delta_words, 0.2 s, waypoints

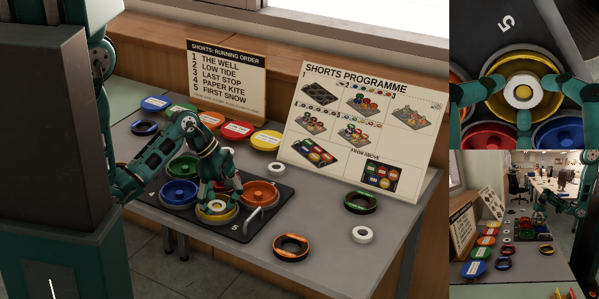R -43 916 1206, 0 100 0, -99 0 15, 49, tips 0 -34 152, 28 16 152, -29 16 152. Base. Camera 954, -1 53 85, 100 2 0

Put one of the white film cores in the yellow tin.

R right 0 open 4t500500500i503501500m499501500 B500500500
